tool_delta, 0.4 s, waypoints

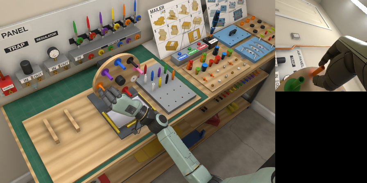R -118 733 658, -66 -6 74, -50 -70 -51, 14, tips 19 33 149, 21 80 150, 8 52 86, -14 48 79. Base. Camera 1732, 2 74 67, 100 -3 0

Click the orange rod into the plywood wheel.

R501501490500500500501t500501500i500500500m500500504r500500501 B500500500
